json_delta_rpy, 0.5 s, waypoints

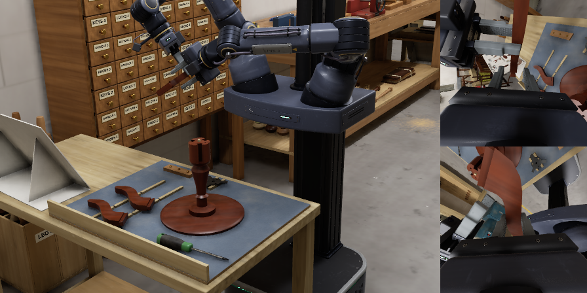R 423 -133 404, -19 54 -82, -67 -69 -29, 30. L 483 -111 398, 0 -83 -55, -19 54 -82, 41. Base. Camera 1725 1027 848, -72 -58 -37, -62 79 -3

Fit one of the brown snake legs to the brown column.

{"right": {"position": {"x": 0.1, "y": -0.1, "z": 0.1}, "grip": 0.00}, "left": {"position": {"x": -1.5, "y": -39.2, "z": -26.6}, "rotation": {"roll": 0.0, "pitch": 0.1, "yaw": -0.5}, "grip": 0.29}, "base": {"forward": 0.2, "left": 0.1, "turn_left": 0.0}}
